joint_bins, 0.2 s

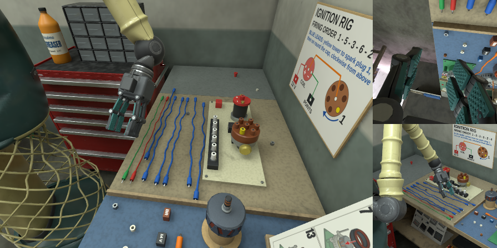R joints 147 -8 -15 124 -27 -56 -36, 485 -418 189, -51 -51 -69, 71 -70 0, 50. Torso joints 657. Base. Camera 506 -868 520, 27 74 -61, 94 -35 -1

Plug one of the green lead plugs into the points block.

114 119 136 134 107 134 144 113 128 128 128 128
